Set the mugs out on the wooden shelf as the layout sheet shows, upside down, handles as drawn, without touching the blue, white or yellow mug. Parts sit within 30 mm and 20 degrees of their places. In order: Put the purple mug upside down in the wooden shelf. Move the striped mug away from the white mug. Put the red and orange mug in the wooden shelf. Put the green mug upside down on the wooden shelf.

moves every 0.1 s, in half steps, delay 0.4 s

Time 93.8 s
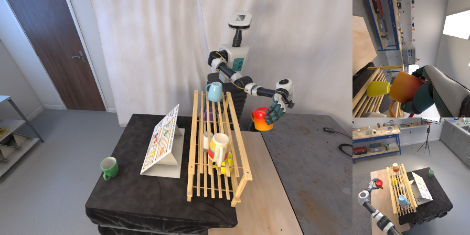C539 R606632404421558481499469405071t515506625i521592627m505591625r488590621l472591609e616635506

R473578560522524510500
R474576565523526512500
R473572568523526512500
R478556557520522509500
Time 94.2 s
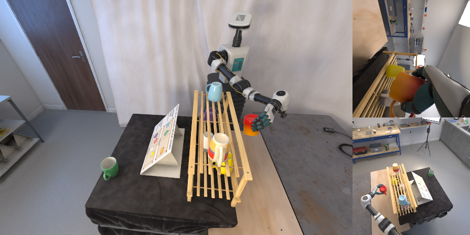C539 R601651415416555504484482403071t515506625i521592627m505592625r488590621l472592608e616644508

R489526532
hold
hold
hold
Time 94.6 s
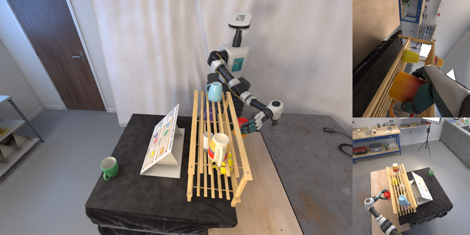C539 R595668429415546528467496406071t515506625i521592627m505592625r488590621l472591609e615651511

hold
hold
R498494501
hold
hold
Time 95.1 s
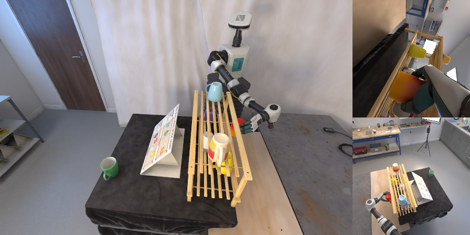C539 R593672432416543534463500407071t515506625i521592627m505592625r488590621l472591609e614653512

R501494502
R501494502501500502500
hold
R477496509t498536494m500483498l502498500
R442498516502500499500
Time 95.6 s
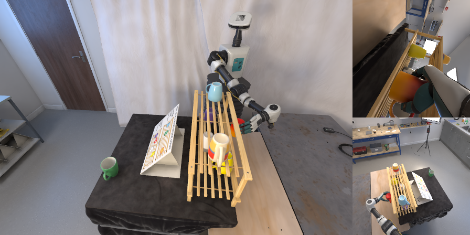C539 R593671432416543534463500407071t515506625i521592627m505592625r488590621l472591609e614653512

R418506519l501500500
R414510519
R419504521
R425492522
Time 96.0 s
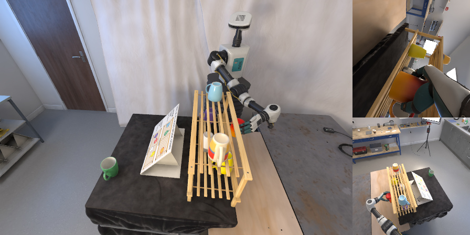C539 R591671432416542534463500407071t515506625i521592627m505592625r488590621l472591609e613654512

R441494519l500497501
R464510514
R484522508
R495522503t499536494l501499500
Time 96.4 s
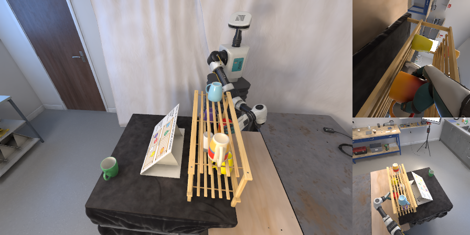C539 R573674436416543534463501407071t515506625i521593627m504592625r488590621l473592608e604666517

R502516503
hold
R502496503
hold
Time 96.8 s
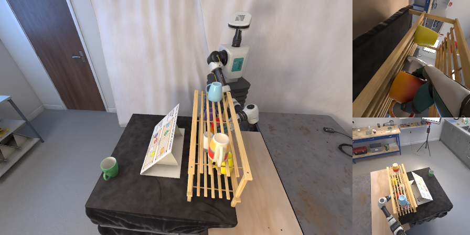C539 R564676438416543534463501407071t515506625i521593627m504592625r488590621l472591608e599671519

Rt498532495i500491501m501485498l499501500
Rt499515500i500496501m500493500r500497500l500499500
Rt500499500i500501500m500501500r500501500l501500500
Rt500497500i500502500m500502500r500503500
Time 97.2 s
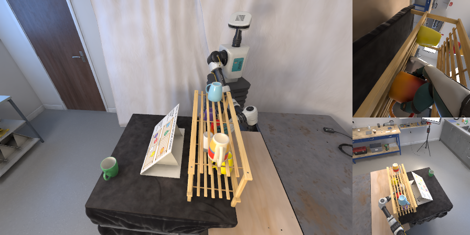C539 R564679438416542534463501407071t515506625i521593627m504592625r488590621l473591608e598672520

Rt500496500i500504499m500504500r500505500l500503499
Rt500484498i500515494m500512500r500512500l500511495
Ri500519490m500514499r500514500
R502498503i500520489m500508499r500509500l499509495
Rt499497500i500506496m500502500l499504498
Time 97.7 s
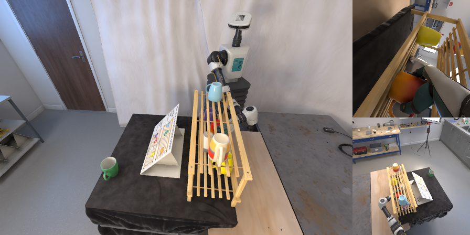C539 R564678438416542534463501407076t516503625i521595627m504594625r487592621l473592608e598672520

Ri500497502l499502499
Ri500491506
R516490495i500492505
R537480485498500501500
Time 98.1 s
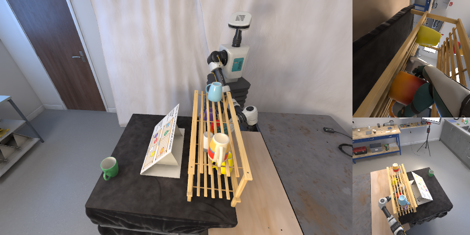C539 R564678438416542534463501407096t516488623i521613619m504607625r487606622l473603603e598672520

R553476468498492501500
R561480450497482499500
R564478440496476498500
R569470440495474496500
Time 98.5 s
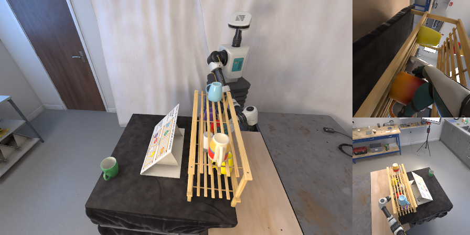C539 R565678438416542534463501407096t515488623i521608623m504607625r487607622l472605602e599671519

R571456448491476493500
R569440456488482488500
R563422469485488483500
R553408480483496480500
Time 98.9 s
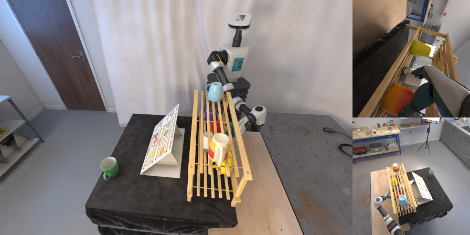C539 R577674428413543525472500404096t515488623i521606624m504606625r487607622l472605602e605663514

R538402489485502479500
R525394495487506478500
R512390497487508478500
R503390498486510476500
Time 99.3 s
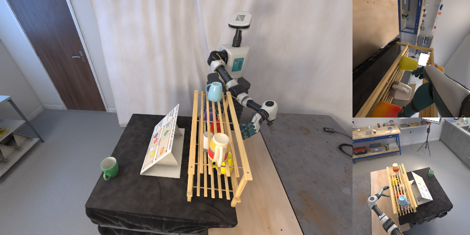C539 R591663417414551510485494401096t515488623i521606624m504607625r487607622l472605602e611652510

R493390500486512476500
R484390500485512474500
R477392500484510473500
R471392499483508471500
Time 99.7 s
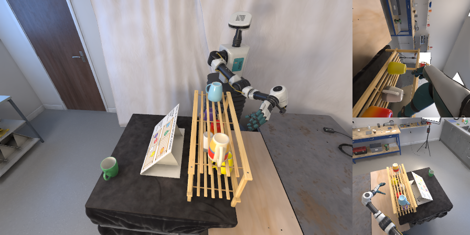C539 R597643414424564506480486403096t515488623i521606624m504606625r487607622l472605602e614639506

R468394501483506471500
R466394502481506469500
R466398502481502469500
R462404499480496470500
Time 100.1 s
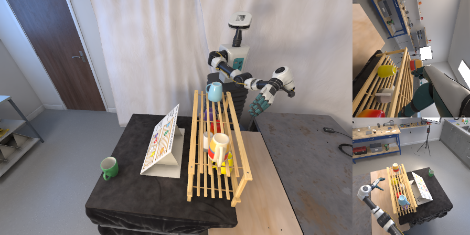C539 R594621413438578504469480407096t515488623i521606624m504606625r487607622l472605602e612624501

R474434499483494480500
R489468502
hold
hold
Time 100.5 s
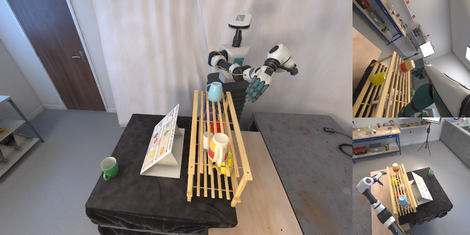C539 R588600412457590495461477411096t515488623i521606624m504606625r487607622l472605602e606610498

hold
hold
hold
R500498504
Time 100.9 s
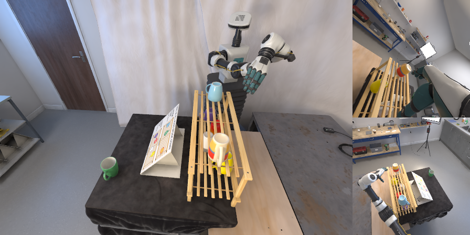C539 R584592412466593488461474412096t515488623i521606624m504606625r487607622l472605602e603606497

hold
hold
R503496505
hold
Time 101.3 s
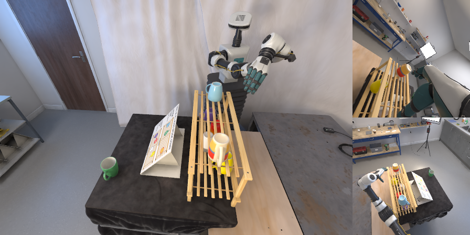C539 R584592412466593487461474412096t515488623i521606624m504606625r487607622l472605602e603606497

hold
B498497502
B494492505
B491487508
B488482510
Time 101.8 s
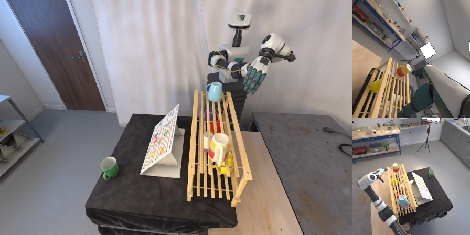C539 R584592412466593488461474412096t515488623i521606624m504606625r487607622l472605602e603606497

B484478513
B481474515
B479470517
B477467520
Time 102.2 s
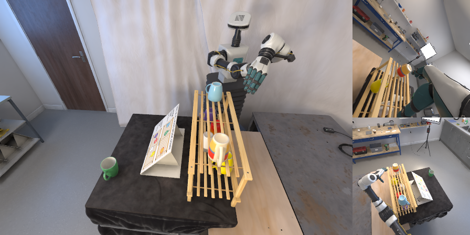C539 R584592413465593487462474411096t515488623i521606624m504606625r487607622l472605602e601607498

B475464521
B474462522
B473460523
B472460524
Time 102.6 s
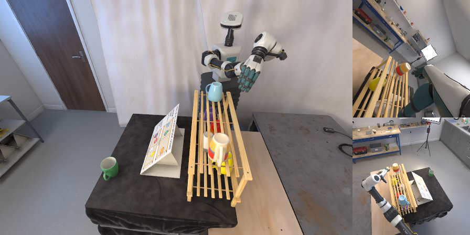C539 R579592417466593486466474410096t515488623i521606624m504606625r487607622l472605602e592607503

B472460524
B472460524
B472460523
B474462522
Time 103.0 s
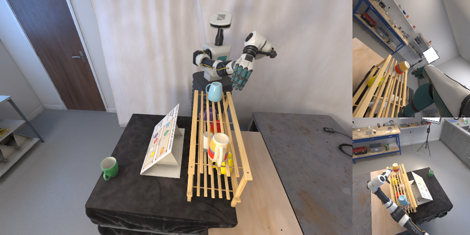C539 R572592421467593483472474408096t515488623i521606624m504606625r487607622l472605602e579606508

B476464521
B478468519
B479471517
R506496505500500500500 B482475515
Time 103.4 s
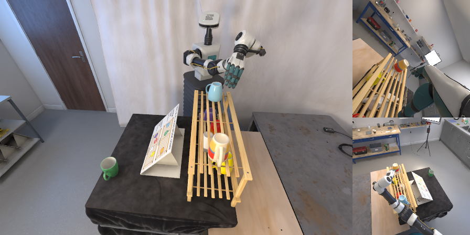C539 R564592426469593481479474406096t515488623i521606624m504606625r487607622l472605602e566606514

B485479512
B489484509
B491488507
B495493505
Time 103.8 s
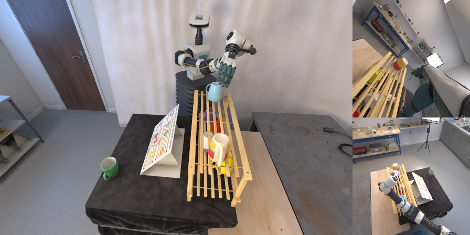C539 R557592429470593479485474405096t515488623i521606624m504606625r487607622l472605602e554606517

B498497502
B498497502
B495493504
B491487507
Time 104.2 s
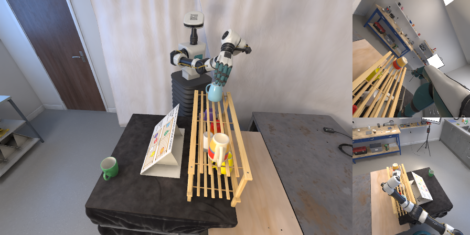C539 R553592431471593478488474404096t515488623i521606624m504606625r487607622l472605602e547606519

B488482510
B484478513
B481474515
B480471517
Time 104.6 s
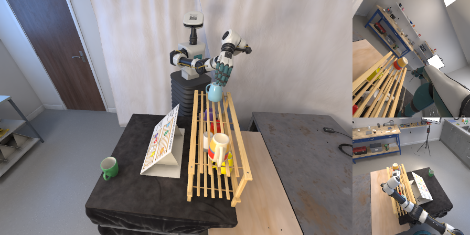C539 R555592432470593478489474404096t515488623i521606624m504606625r487607622l472605602e546606519

B478468519
B476465521
B474463522
B473461522
